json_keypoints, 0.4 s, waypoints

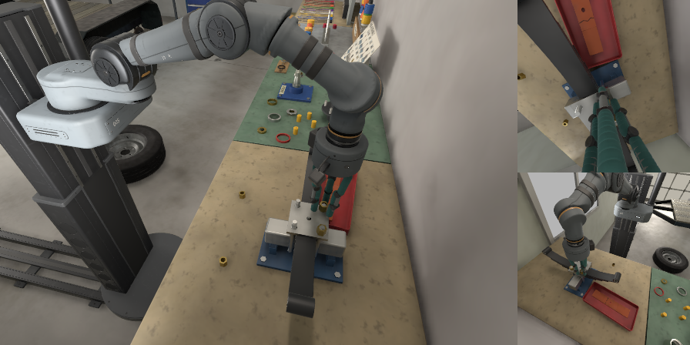R 702 -80 163, -1 0 -100, 95 30 -1, 28. Base. Camera 633 -539 669, -14 72 -68, 98 21 2
{"arm": {"points": [702.9, -79.6, 282.5, 679.4, -87.4, 162.7, 725.1, -73.0, 162.4]}, "base": [0.0, 0.0, 0.000]}

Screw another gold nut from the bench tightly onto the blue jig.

{"arm": {"points": [702.8, -79.3, 282.6, 687.7, -88.5, 162.7, 717.0, -71.2, 162.5]}}
